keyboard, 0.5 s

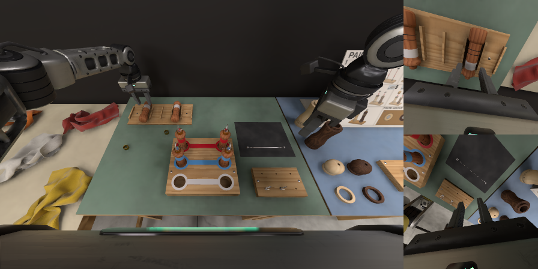R 290 293 229, 0 100 0, 64 0 77, 30. L -270 428 486, 0 100 0, -100 0 1, 39. Base. Head 0 55. Camera 489, 0 82 57, 100 0 0

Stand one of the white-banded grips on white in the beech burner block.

L> f26 s1
